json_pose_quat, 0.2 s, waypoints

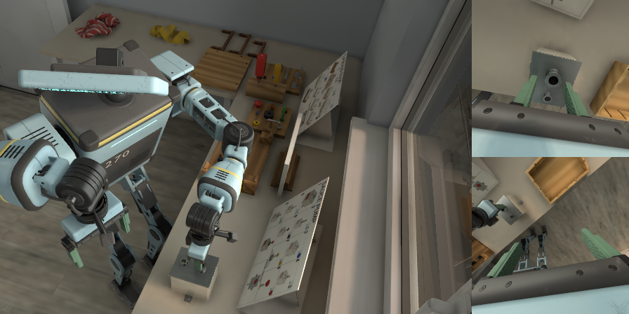R 450 -310 455, 0 0 -100, 0 -100 0, 110. L 514 -65 155, 0 0 -100, 44 -90 0, 49. Base. Camera 935 -489 1234, -42 54 -72, 74 67 7
{"right": {"position": [0.450, -0.310, 0.455], "rotation": [0.001, -1.000, 0.000, 0.000], "gripper": 0.110}, "left": {"position": [0.514, -0.065, 0.155], "rotation": [0.001, 0.975, 0.224, -0.001], "gripper": 0.049}, "base": [0.000, 0.000, 0.000]}

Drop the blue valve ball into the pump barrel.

{"right": {"position": [0.450, -0.309, 0.455]}, "left": {"position": [0.502, -0.018, 0.176], "rotation": [0.002, 0.976, 0.219, 0.003]}}
